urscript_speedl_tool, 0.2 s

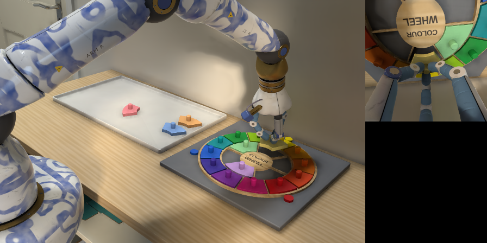R 238 479 898, 15 97 18, -21 -15 97, 9, tips 0 -12 146, 11 6 146, -12 7 146. Base. Camera 543, 1 44 90, 100 -3 0

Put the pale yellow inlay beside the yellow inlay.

speedl(in_tool([0.005, -0.007, 0.032, -0.02, 0.02, 0.01]), a=5)
rq_move(255)
set_thumb([0.000, -0.006, 0.003])
set_index([0.007, 0.003, 0.003])
set_middle([-0.005, 0.000, 0.004])
set_base([0.000, 0.000, 0.00])
